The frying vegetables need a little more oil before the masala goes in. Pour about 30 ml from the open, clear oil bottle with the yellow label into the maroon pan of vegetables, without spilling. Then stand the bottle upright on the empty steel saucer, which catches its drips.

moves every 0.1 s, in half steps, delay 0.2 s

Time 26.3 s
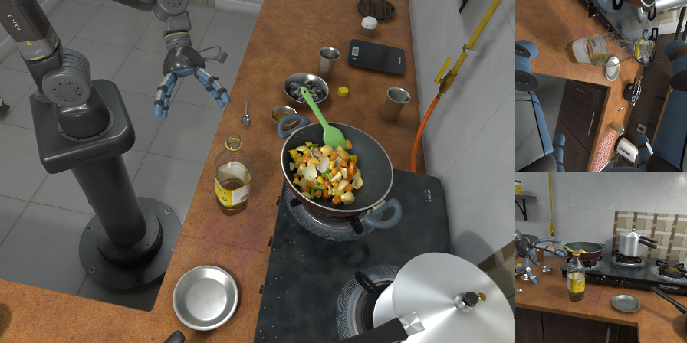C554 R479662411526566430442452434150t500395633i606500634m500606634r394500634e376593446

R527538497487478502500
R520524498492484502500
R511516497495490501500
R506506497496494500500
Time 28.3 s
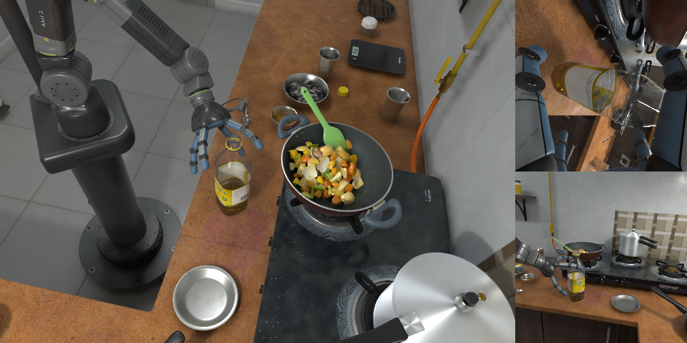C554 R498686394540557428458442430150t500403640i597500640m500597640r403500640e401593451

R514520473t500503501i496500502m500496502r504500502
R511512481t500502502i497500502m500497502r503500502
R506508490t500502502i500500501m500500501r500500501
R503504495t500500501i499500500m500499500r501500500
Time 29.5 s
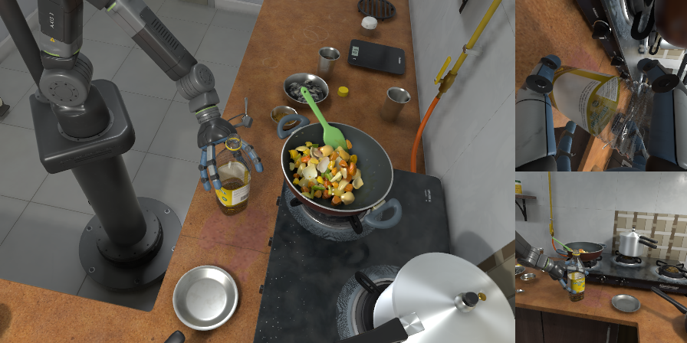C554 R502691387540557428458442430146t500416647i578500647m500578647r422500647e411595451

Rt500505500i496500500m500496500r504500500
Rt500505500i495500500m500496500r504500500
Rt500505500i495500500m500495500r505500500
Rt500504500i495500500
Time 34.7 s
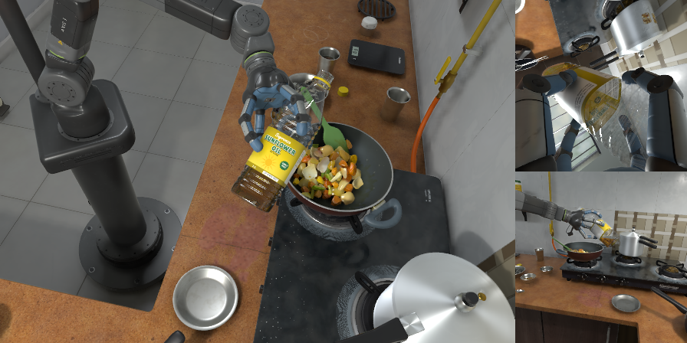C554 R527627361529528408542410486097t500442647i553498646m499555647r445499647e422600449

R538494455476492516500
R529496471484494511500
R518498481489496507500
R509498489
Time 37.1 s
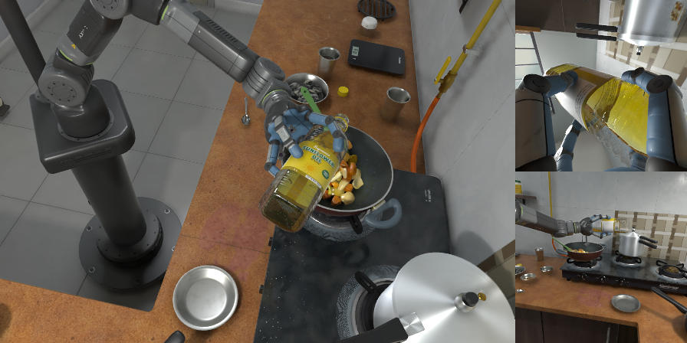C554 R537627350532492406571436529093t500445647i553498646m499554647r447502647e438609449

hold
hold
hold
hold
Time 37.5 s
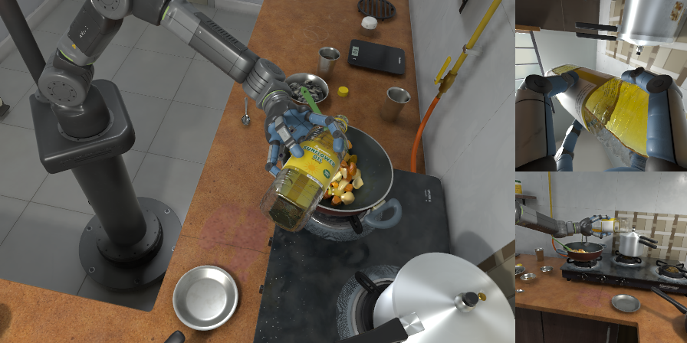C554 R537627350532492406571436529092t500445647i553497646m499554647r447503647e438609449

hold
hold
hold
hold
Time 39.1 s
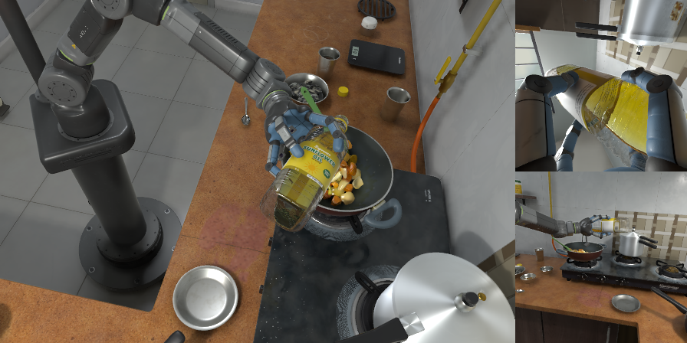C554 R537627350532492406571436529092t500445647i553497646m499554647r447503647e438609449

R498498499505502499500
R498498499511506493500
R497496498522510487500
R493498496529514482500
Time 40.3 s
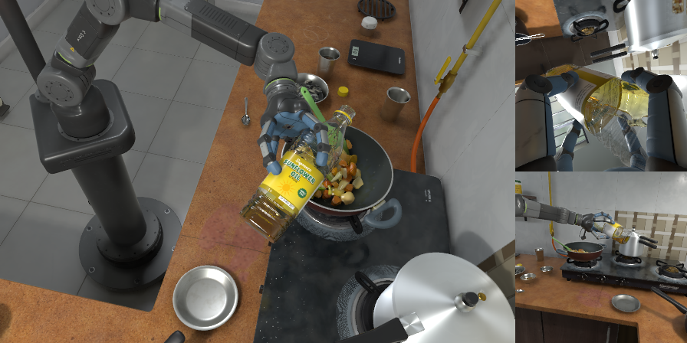C554 R531629346517523404552415489092t500445647i553497646m499553647r447503647e437609444

R456518472530516469500
R453524470530516469500
R451528469528516468500
R451532469528516468500
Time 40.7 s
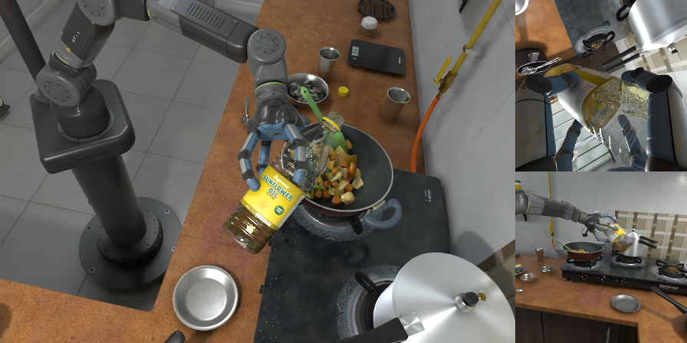C554 R524632342513538408534411468092t500445647i552497646m498553647r447503647e434607440

R449538468527516467500
R448540467527518467500
R449544468525516466500
R449546468525516466500
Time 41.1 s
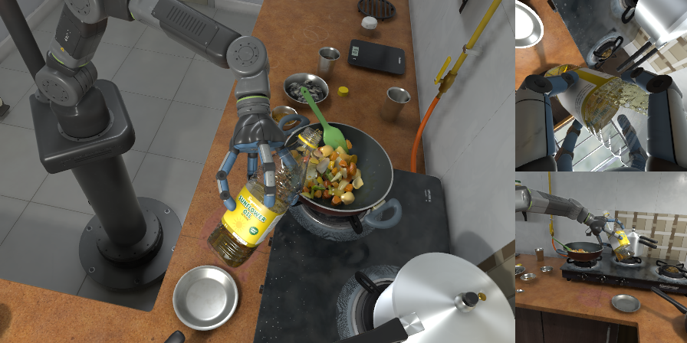C554 R516638336514550415512414451092t500445647i552497646m498553647r447503647e429605437

R449552468523516465500
R449556468524516463500
R451562469522516462500
R450566470520516463500
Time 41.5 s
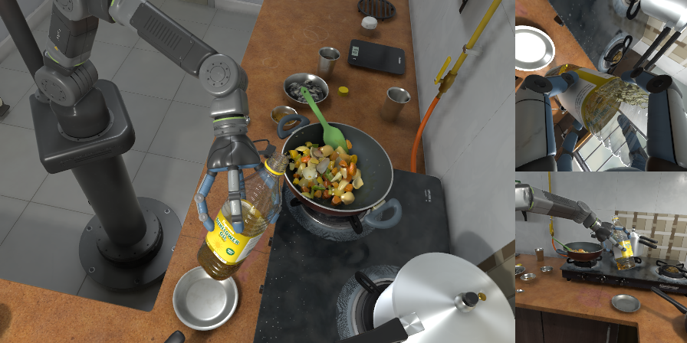C554 R507647331517559421489421439092t500445647i552497646m498553647r447503647e424602435

R450578470519516465500
R448588469518516466500
R451596469516512470500
R457600475513510475500
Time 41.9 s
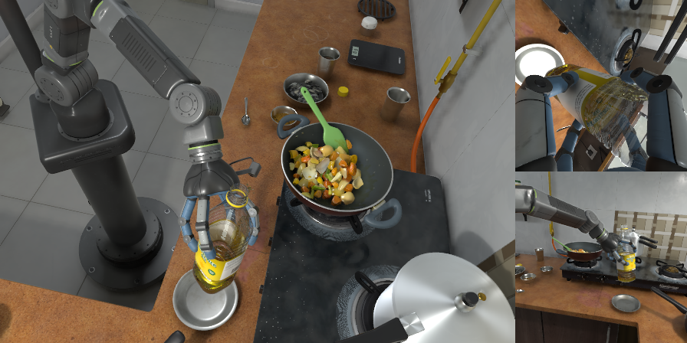C554 R499659326524564427467434432092t500445647i552497646m498553647r447503647e419600433

R466596480507506483500
R476588486503504490500
R485572491
R491558495
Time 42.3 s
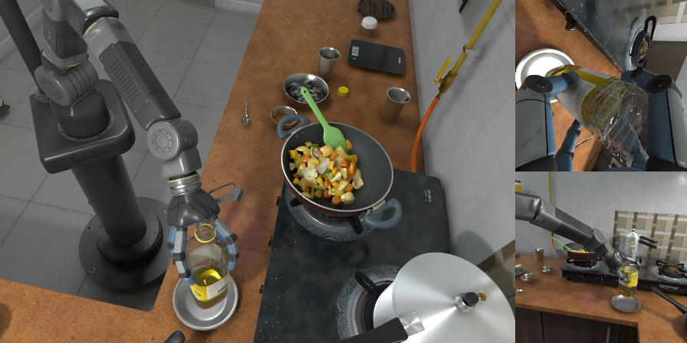C554 R492676322529565430454445430092t500446647i552497646m498553647r446503647e418601431

R496540500
R498526499
hold
R500506500
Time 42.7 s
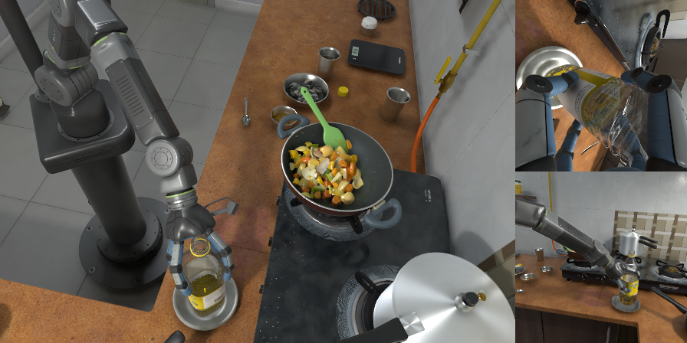C554 R490686321529565430453445430092t500446647i552497646m498553647r446503647e423603430

hold
hold
hold
R500498500
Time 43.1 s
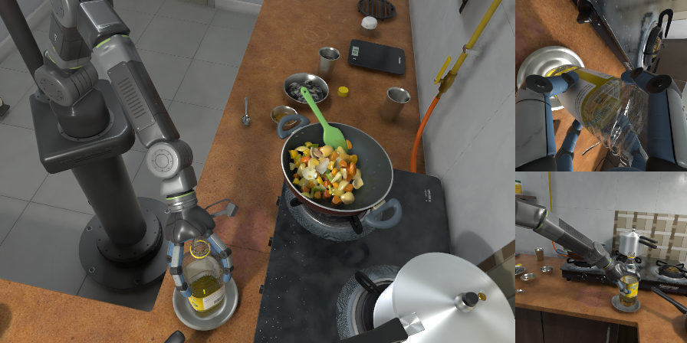C554 R490687321529565430454445430092t500446647i552497646m498553647r446503647e424604430

hold
hold
hold
hold
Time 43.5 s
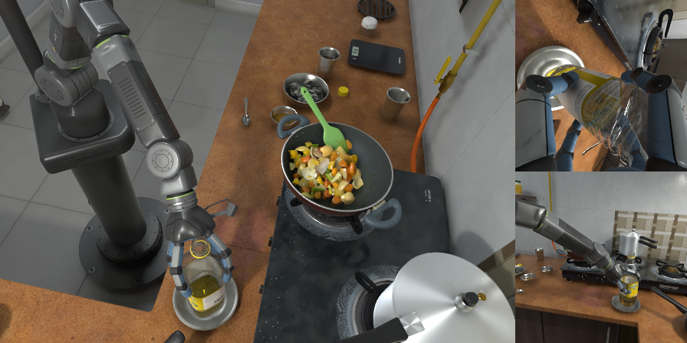C554 R490687321529565430454445430092t500446647i552497646m498553647r446503647e424604430

R501502498503500499500
R502506497506500501500
R503510495
R502512497
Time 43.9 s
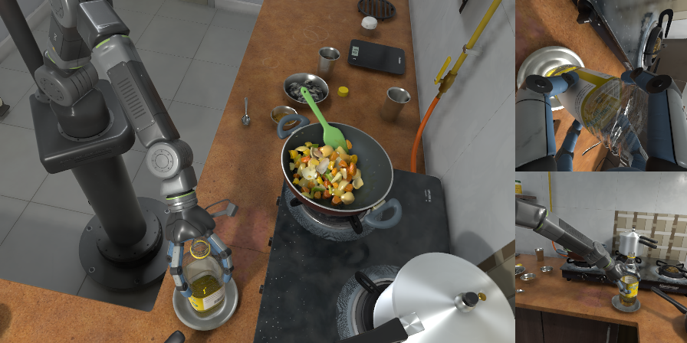C554 R490687320529565430454446430092t500446647i552497646m498553647r446503647e424604429

R501514498502500501500
R502514501
R500514500
R499514502
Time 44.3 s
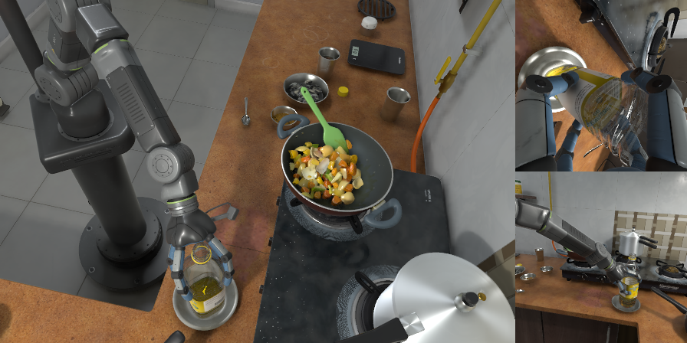C554 R491690320528567432454447429092t500446647i552497646m498553647r446503647e423604427

R500500500t500515497i478503496m502478496r522497496
hold
R500498500
hold
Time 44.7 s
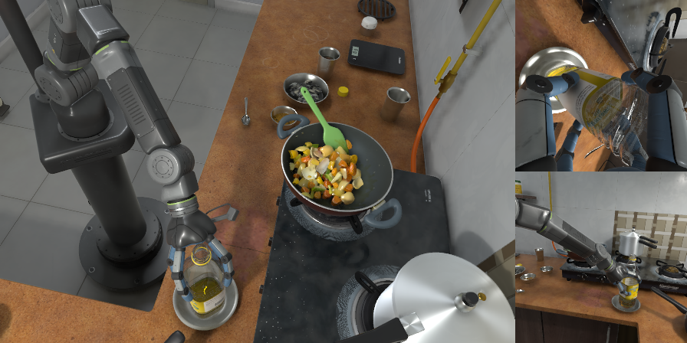C554 R491690320529567432454447429091t500447647i552498646m498554647r447504647e424605427

hold
hold
Rt500513498i482502497m501481497r519497497
Rt500505500i492501500m501492500r508499500
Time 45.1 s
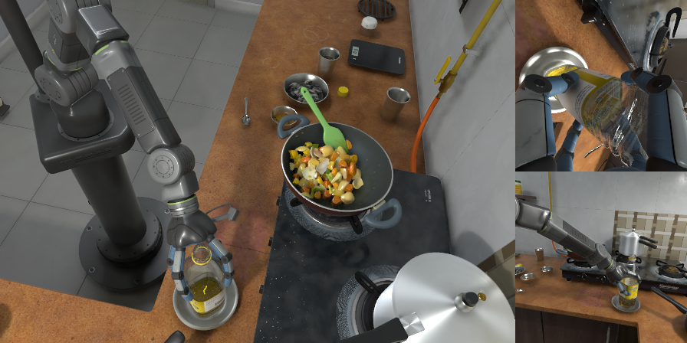C554 R491690320528567432454447429091t500446646i552497646m498553647r447503647e424605426

Rt500499500i501500500m500501500r499500500
Rt500499500r499500500
Rt500499500i501500500m500501500r499500500
Rt500499500i501500500m501501500r499500500
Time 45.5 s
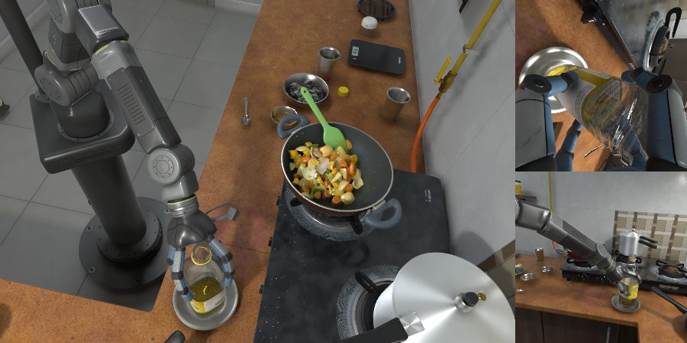C554 R491690320528567432454447429095t500444646i553497646m498555647r445504647e424605427

Rt500496500i504501500m501504500r496499500
Rt500490500i512502500m502510500r490497500
Rt500484499i519503499m502517499r484497499
Rt500485500i519502500m502518500r483498500
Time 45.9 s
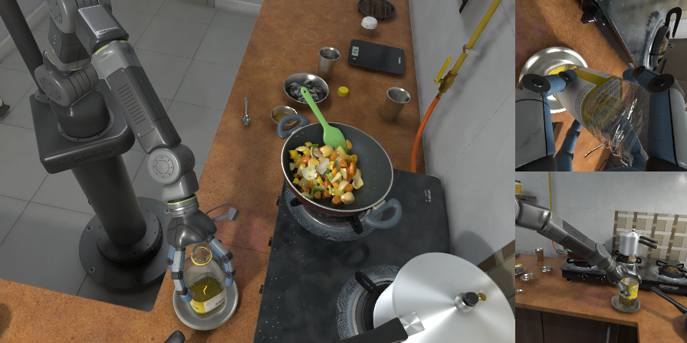C554 R491690320528567432454447429101t500441646i557497646m498558647r442503647e423605426

Rt500484500i517501500m501517500r483499500
Rt500490501i512501500m500512500r487499500
Rt500494501
Rt500496500
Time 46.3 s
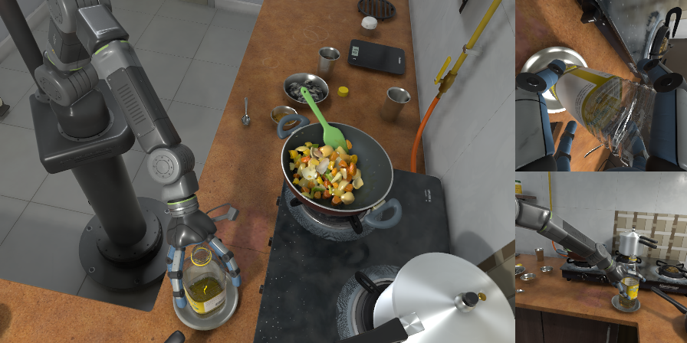C554 R491690320528567432454447429142t500421646i579499647m500579647r421501647e424605427

hold
Rt500499500
Ri501500500m500501500
R498498503t500495498i506500498m500506498r494500498
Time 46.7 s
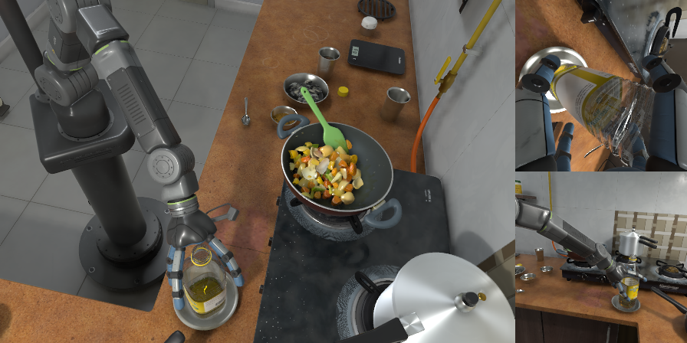C554 R491690320528567432454447429150t500416647i584500646m500584647r416500647e424605427

R496496507t500489494i511500494m500511494r489500494
R493492517t500484491i516500491m500516491r484500491
R489488526t500486491i514500491m500514491r486500491
R485478537
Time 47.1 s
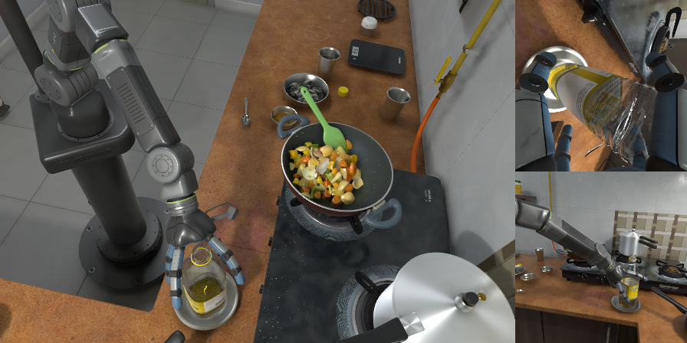C554 R490690321528567432454447429150t500409643i590500643m500591644r409500644e423604427

R480472546
R476458556
R475450562
R475442562
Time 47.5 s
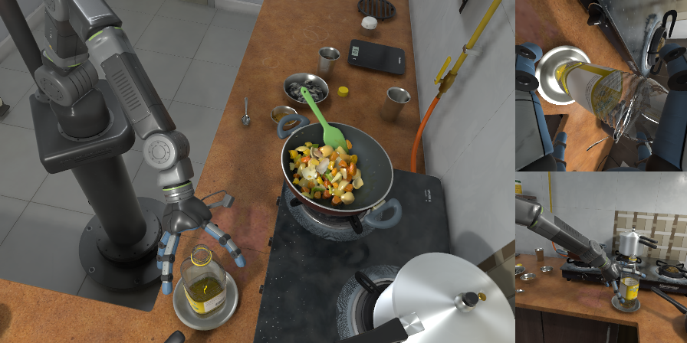C554 R488686327528567432454447429150t500397636i602500636m500602636r398500636e420601431

R478440557
R481446547
R483452536
R487466525
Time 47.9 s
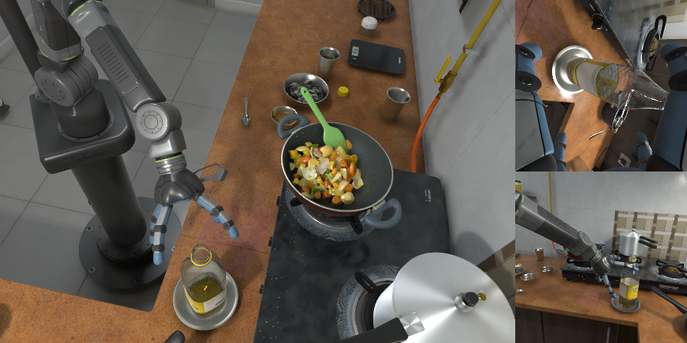C554 R483676337529567432454447429150t500397636i602500636m500602636r398500636e409596439

R493476517
hold
hold
hold
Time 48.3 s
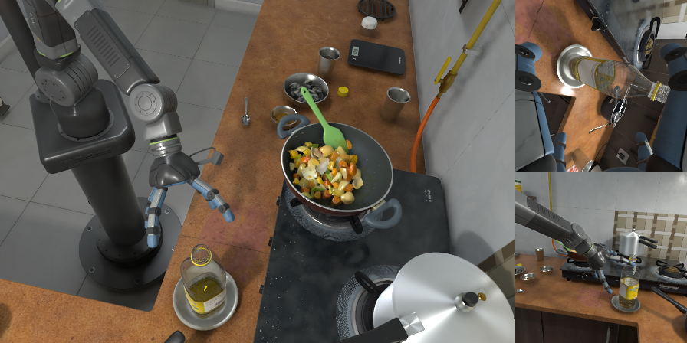C554 R481671342528567432454447429150t500397636i602500636m500602636r398500636e402594442

hold
R500500500
hold
hold
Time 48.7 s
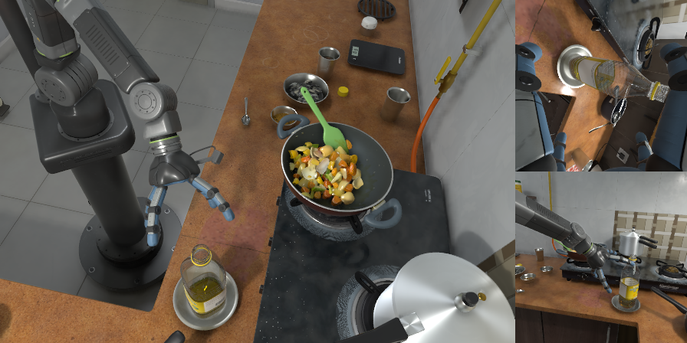C554 R481670342528567432454447429150t500397636i602500636m500602636r398500636e402594442

hold
hold
hold
hold
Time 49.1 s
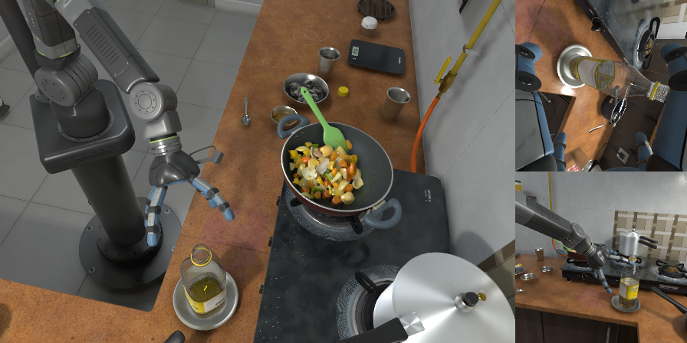C554 R481670342528567432454447429150t500397636i602500636m500602636r398500636e401594442

hold
hold
hold
hold
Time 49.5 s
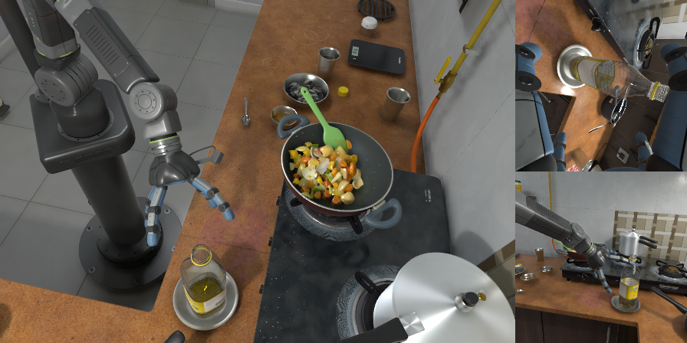C554 R481670342528567432454447429150t500397636i602500636m500602636r398500636e401594442

hold
hold
hold
hold
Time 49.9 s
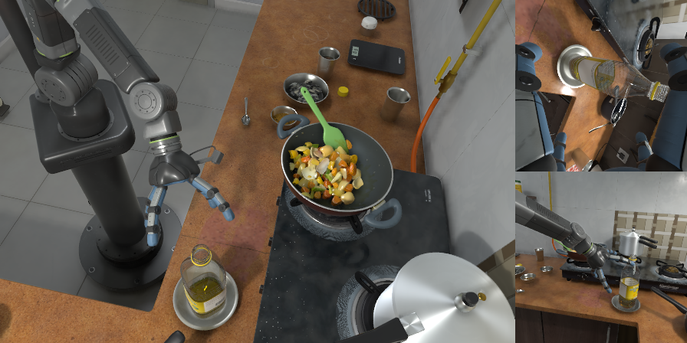C554 R481670342528567432454447429150t500397636i602500636m500602636r398500636e401594442

done
